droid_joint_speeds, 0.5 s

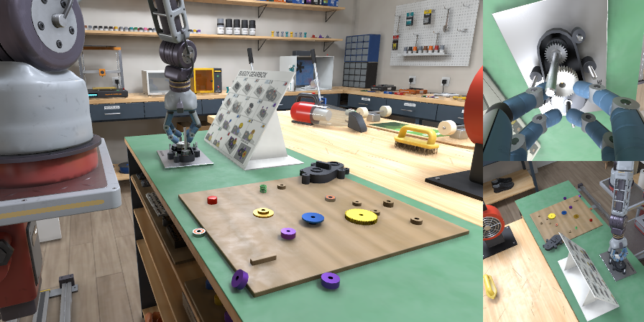R joints -52 41 112 24 14 -135, 553 471 74, 7 25 -97, -97 26 0, 22, tips 18 -18 147, 18 19 147, -18 10 144, -18 -10 144. Torso joints 520. Base. Camera 288 -566 289, 39 88 -27, 91 -41 0

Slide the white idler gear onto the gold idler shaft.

[0.00, 0.05, 0.00, 0.08, -0.04, -0.08, 0.94, 0.000, 0.000, 0.000, 0.000, 0.000, 0.000, 0.000, 0.000, 0.000, 0.000, 0.000, 0.000, 0.000, 0.000, 0.000, 0.000]
